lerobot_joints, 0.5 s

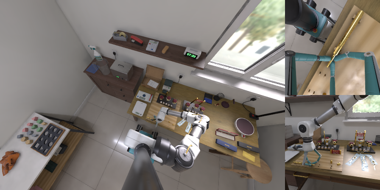R joints 64 29 -117 101 -125 59 -92, 302 -73 -12, 0 0 -100, 100 0 0, 9, tips 0 -12 167, 9 6 168, -8 5 168. Torso joints 506. Base. Camera 32 17 1259, 39 17 -91, 38 -92 0
{"j1.pos": 64.0, "j2.pos": 29.4, "j3.pos": -117.3, "j4.pos": 101.3, "j5.pos": -125.4, "j6.pos": 59.0, "j7.pos": -92.2, "grip.pos": 5, "thumb_x.pos": 0.0, "thumb_y.pos": -12.2, "thumb_z.pos": 167.4, "index_x.pos": 9.0, "index_y.pos": 5.6, "index_z.pos": 167.7, "middle_x.pos": -8.1, "middle_y.pos": 4.8, "middle_z.pos": 168.1, "t1.pos": 506.4, "forward.pos": 0.0, "left.pos": 0.0, "turn_left.pos": 0.0}

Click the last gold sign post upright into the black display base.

{"j1.pos": 64.0, "j2.pos": 29.4, "j3.pos": -117.4, "j4.pos": 101.2, "j5.pos": -125.5, "j6.pos": 58.9, "j7.pos": -92.1, "grip.pos": 0, "thumb_x.pos": 0.0, "thumb_y.pos": -8.2, "thumb_z.pos": 164.3, "index_x.pos": 4.2, "index_y.pos": 2.5, "index_z.pos": 164.5, "middle_x.pos": -2.1, "middle_y.pos": 1.1, "middle_z.pos": 164.6, "t1.pos": 506.4, "forward.pos": 0.0, "left.pos": 0.1, "turn_left.pos": 0.0}
